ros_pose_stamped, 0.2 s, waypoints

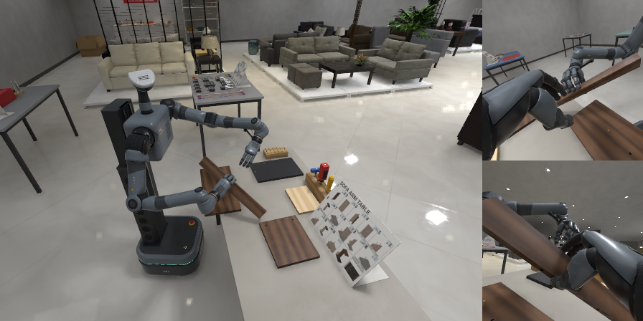R 488 -178 928, 15 85 -50, 63 31 71, 53, tips 18 13 124, 27 82 124, 6 82 125, -16 82 121. L 580 -73 996, -47 -16 -87, 3 98 -20, 44, tips 17 -17 124, 26 -77 125, 6 -77 125, -15 -77 121. Base. Camera 631 -1261 1799, -4 83 -56, 100 4 -1
right_pose: {position: {x: 0.4876, y: -0.1778, z: 0.9278}, orientation: {x: -0.324, y: -0.804, z: -0.487, w: 0.106}}
right_gripper: {position: 0.0529}
right_thumb: {thumb_x: 0.0182, thumb_y: 0.0130, thumb_z: 0.1237}
right_index: {index_x: 0.0268, index_y: 0.0824, index_z: 0.1243}
right_middle: {middle_x: 0.0056, middle_y: 0.0823, middle_z: 0.1246}
right_ring: {ring_x: -0.0157, ring_y: 0.0821, ring_z: 0.1207}
left_pose: {position: {x: 0.5801, y: -0.0729, z: 0.9958}, orientation: {x: -0.041, y: -0.965, z: 0.094, w: 0.240}}
left_gripper: {position: 0.0440}
left_thumb: {thumb_x: 0.0169, thumb_y: -0.0167, thumb_z: 0.1238}
left_index: {index_x: 0.0263, index_y: -0.0771, index_z: 0.1248}
left_middle: {middle_x: 0.0056, middle_y: -0.0774, middle_z: 0.1246}
left_ring: {ring_x: -0.0153, ring_y: -0.0772, ring_z: 0.1212}
base: {forward: 0.0000, left: 0.0000, turn_left: 0.000}

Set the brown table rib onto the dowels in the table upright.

right_pose: {position: {x: 0.4891, y: -0.1388, z: 0.9474}, orientation: {x: -0.274, y: -0.786, z: -0.542, w: 0.118}}
right_gripper: {position: 0.0380}
right_thumb: {thumb_x: 0.0222, thumb_y: 0.0640, thumb_z: 0.1047}
right_index: {index_x: 0.0248, index_y: 0.0524, index_z: 0.1183}
right_middle: {middle_x: 0.0056, middle_y: 0.0649, middle_z: 0.1204}
right_ring: {ring_x: -0.0148, ring_y: 0.0751, ring_z: 0.1199}
left_pose: {position: {x: 0.5804, y: -0.0732, z: 0.9958}, orientation: {x: -0.039, y: -0.966, z: 0.094, w: 0.239}}
left_gripper: {position: 0.0439}
left_thumb: {thumb_x: 0.0168, thumb_y: -0.0161, thumb_z: 0.1238}
left_index: {index_x: 0.0263, index_y: -0.0780, index_z: 0.1248}
left_middle: {middle_x: 0.0056, middle_y: -0.0780, middle_z: 0.1246}
left_ring: {ring_x: -0.0156, ring_y: -0.0769, ring_z: 0.1212}
